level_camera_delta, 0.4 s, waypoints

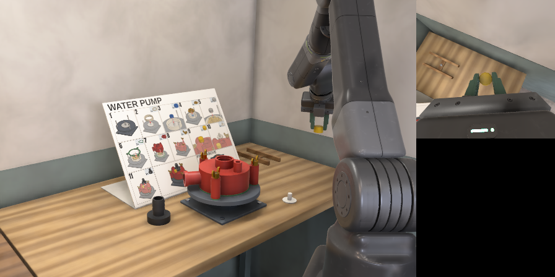R 363 319 1262, 16 86 48, 95 0 -32, 28. Base. Camera 484, 0 28 96, 100 -1 0

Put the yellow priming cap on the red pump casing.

R393475391500483500472 B500500500
